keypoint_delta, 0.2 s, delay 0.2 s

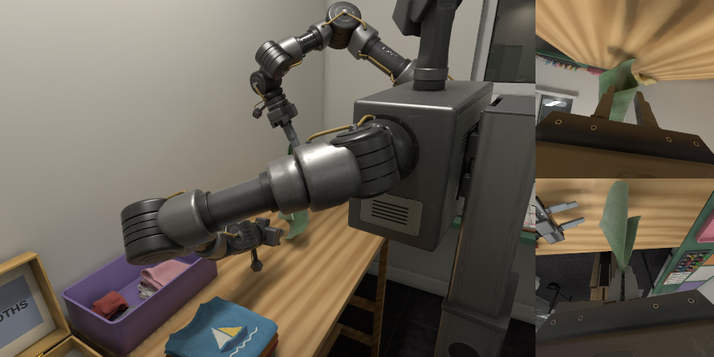R 73 305 1048, 40 90 -15, 35 1 94, 3. L -2 552 943, 41 41 82, -90 0 45, 34. Base. Camera 662, -2 37 93, 100 4 0

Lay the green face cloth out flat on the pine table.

R513501514473499473491499472 L497500503
